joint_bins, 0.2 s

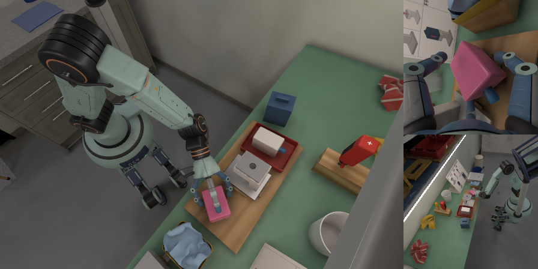R joints -38 19 128 -105 56 -30, 464 148 62, 78 -34 -53, -49 20 -85, 97, tips 0 -56 146, 49 28 147, -49 28 147. Torso joints 156. Base. Camera 576 101 722, -44 22 -87, 63 77 -12

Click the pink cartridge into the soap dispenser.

138 116 115 170 94 77 180 128 128 128 128 128 128 128 128 128 128 128 128 128
